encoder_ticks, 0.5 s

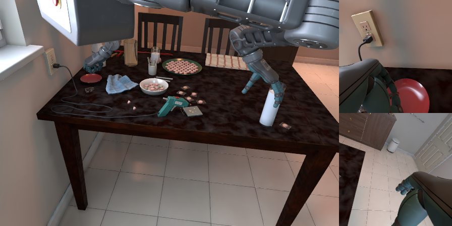R joints 80 52 -107 111 -132 95 -43, 486 -293 232, 1 3 -100, 35 -94 -2, 96, tips 15 -12 123, 21 106 124, 4 106 125, -13 107 122. L joints 50 76 -109 99 -114 77 33, 196 542 57, 6 31 -95, 99 -17 1, 1, tips 18 -34 107, 18 -56 109, 7 -44 67, -10 -41 60. Torso joints 571. Base. Camera -262 -703 649, 53 65 -55, 80 -60 6
2960,2637,836,3316,552,3126,1558,96,15,-12,123,21,106,124,4,106,125,-13,107,122,2621,2915,808,3179,752,2923,2426,1,18,-34,107,18,-56,109,7,-44,67,-10,-41,60,571,0,0,2048

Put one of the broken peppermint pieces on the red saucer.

2960,2637,836,3316,552,3126,1558,96,15,-12,123,21,106,124,4,106,125,-13,107,122,2611,2916,806,3162,761,2906,2419,0,18,-36,105,19,-52,107,6,-44,67,-10,-42,59,570,0,0,2048
